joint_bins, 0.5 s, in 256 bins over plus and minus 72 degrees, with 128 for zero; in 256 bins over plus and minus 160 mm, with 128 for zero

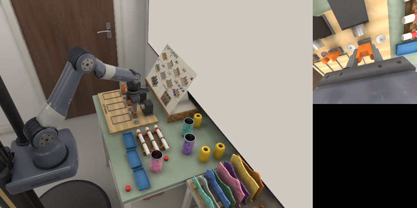R joints -22 47 73 0 59 23, 544 196 89, 0 -1 -100, -1 -100 1, 39. Torso joints 538. Base. Camera 260 -776 977, 31 70 -65, 93 -37 5

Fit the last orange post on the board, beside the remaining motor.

128 129 128 129 127 127 69 128 128 128 128
